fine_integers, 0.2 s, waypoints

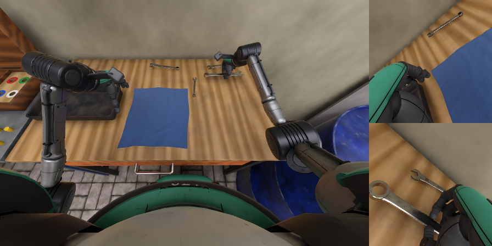R 667 -214 822, 1 -1 -100, 100 4 1, 5, tips 18 33 106, 18 60 108, 6 44 65, -10 42 57, -22 41 52. L 426 233 930, 0 0 -100, -100 0 0, 96, tips 15 12 123, 21 -106 124, 4 -106 125, -13 -107 122, -28 -104 102. Base. Head 0 54. Camera 122 0 1284, 48 0 -88, 0 -100 0
66729,-21447,82241,21683,22548,15,462,1791,3261,10634,1832,6014,10805,622,4432,6507,-1019,4184,5750,-2201,4134,5239,42625,23312,92983,-22212,22216,12,9600,1501,1199,12308,2112,-10566,12423,396,-10620,12530,-1257,-10690,12154,-2815,-10439,10221,0,0,0,-6,9509

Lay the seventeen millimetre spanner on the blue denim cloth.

66764,-21451,82650,21683,22553,12,0,1788,3480,10495,1854,5555,10604,624,4432,6523,-1024,4187,5753,-2101,4048,5207,42591,23327,92981,-22210,22215,8,9600,1501,1199,12308,2112,-10566,12424,396,-10620,12530,-1257,-10690,12154,-2815,-10439,10221,6,-5,-1,-6,9501
